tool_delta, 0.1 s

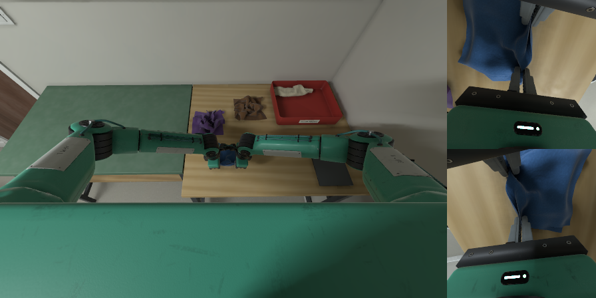R 67 798 377, -14 99 7, 0 -7 100, 4. L -29 799 374, 13 99 7, 0 7 -100, 7. Base. Head 0 60. Camera 815, 0 87 50, 100 0 0

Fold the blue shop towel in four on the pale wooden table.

R500505491500500500496 L499496491500500500501 B500500500 E500500
